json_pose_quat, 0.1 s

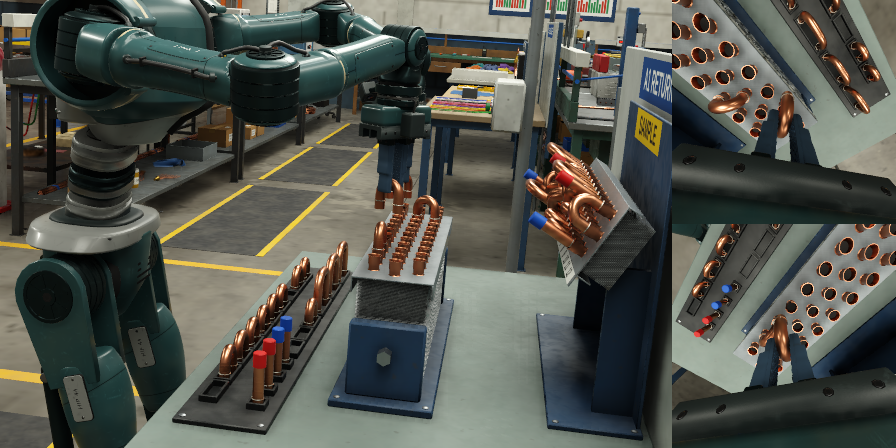R 477 -87 287, -1 1 -100, 59 81 0, 15. L 463 197 257, -1 0 -100, -59 81 0, 15. Base. Camera 626 -1542 536, -15 97 -21, 98 17 6
{"right": {"position": [0.477, -0.087, 0.287], "rotation": [0.005, -0.310, -0.951, -0.002], "gripper": 0.015}, "left": {"position": [0.463, 0.197, 0.257], "rotation": [0.003, 0.310, -0.951, 0.001], "gripper": 0.015}, "base": [0.000, 0.000, 0.000]}

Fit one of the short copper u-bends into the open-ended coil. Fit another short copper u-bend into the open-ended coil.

{"right": {"position": [0.514, -0.089, 0.265], "rotation": [0.000, -0.264, -0.965, -0.004], "gripper": 0.000}, "left": {"position": [0.508, 0.196, 0.257], "rotation": [-0.003, 0.260, -0.966, 0.002], "gripper": 0.000}}
